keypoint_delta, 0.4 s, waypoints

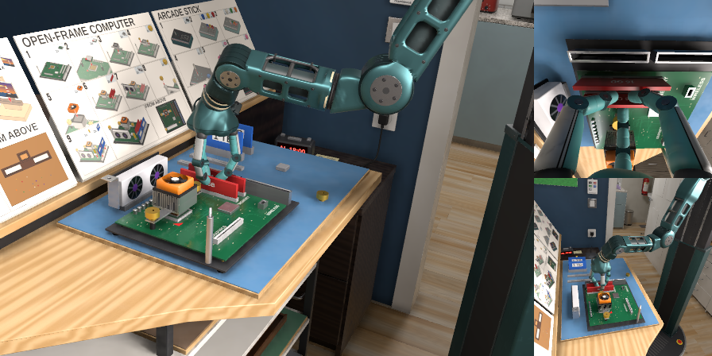R -77 492 1081, 0 100 -5, 56 -4 -83, 19, tips 0 -17 152, 15 9 152, -15 9 152. Base. Camera 563, 3 41 91, 100 -7 0

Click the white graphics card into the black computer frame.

R499480499504501497498501504t500500500i500500500m501500500 B500500500
